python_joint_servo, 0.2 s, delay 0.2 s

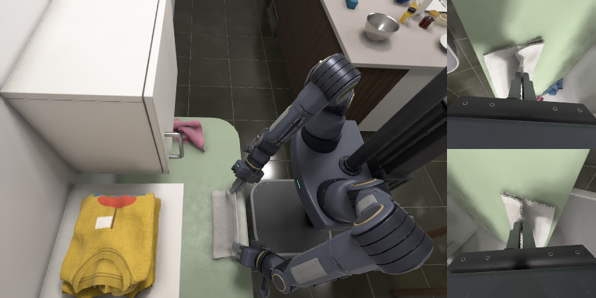R joints -55 59 -30 121 -27 -30 150, 433 81 859, 48 47 -74, -84 0 -54, 4. L joints 16 33 -23 120 80 38 -28, 435 279 858, 48 -47 -74, 84 0 54, 3. Torso joints 524. Base. Camera 564 425 1735, -10 -51 -85, -100 4 9
right.servo_j([-0.965, 1.031, -0.520, 2.110, -0.479, -0.518, 2.611])
right.gripper.move(0.004)
left.servo_j([0.287, 0.583, -0.395, 2.097, 1.396, 0.657, -0.483])
left.gripper.move(0.003)
torso.move(0.524)
base.move(0.000, 0.000, 0.000)

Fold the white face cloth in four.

right.servo_j([-1.065, 1.170, -0.554, 2.178, -0.273, -0.698, 2.528])
right.gripper.move(0.007)
left.servo_j([0.409, 0.649, -0.356, 2.163, 1.584, 0.713, -0.810])
left.gripper.move(0.001)
